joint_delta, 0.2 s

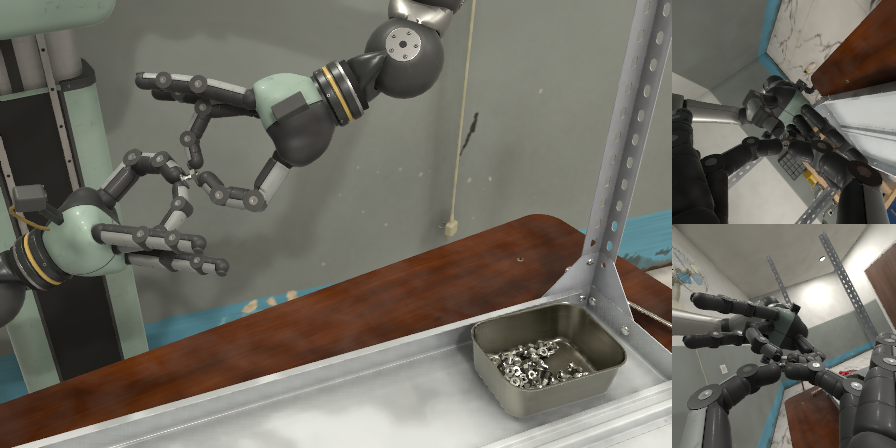R joints 45 37 -109 106 49 28 160, 410 81 985, 27 86 43, 94 -14 -32, 3, tips 0 -12 129, 23 96 135, 0 8 129, -23 96 135. L joints 75 62 -88 113 -42 43 5, 411 88 990, -28 -86 -42, 70 12 -71, 5, tips 0 13 128, 23 -95 135, 0 -9 130, -23 -96 135. Torso joints 726. Camera 990 -105 1313, -72 44 -54, 53 85 0

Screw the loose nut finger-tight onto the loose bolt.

R500499500500500499500497t500501499i500500500m500499500r500500500 L529504460505526502231497t500499499i500500500m500502499r500500500
